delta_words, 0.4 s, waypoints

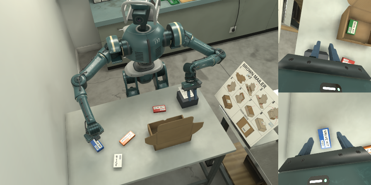R -372 1196 677, -24 93 28, 76 0 65, 78. L 261 1126 892, 11 90 -43, -97 0 -26, 28. Base. Camera 1284, -6 76 65, 100 8 0

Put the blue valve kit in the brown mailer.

R left 8 down 1 near 1 cw 2 tipleft 1 L right 0 B500500500
